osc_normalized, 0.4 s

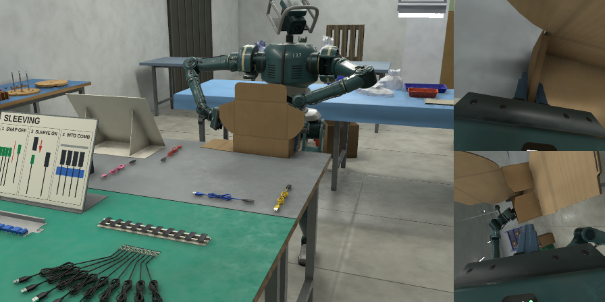R 329 -214 869, 40 88 -24, -8 -23 -97, 0. L 470 136 830, 38 -2 -92, -5 -100 0, 9. Base. Camera 2350 580 1436, -88 -36 -31, -37 93 -2

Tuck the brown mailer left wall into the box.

[-0.014, -0.025, -0.369, 0.098, -0.039, -0.383, 1.00, 0.000, 0.000, 0.000, 0.000, 0.000, 0.000, 0.85, 0.000, 0.000, 0.000]
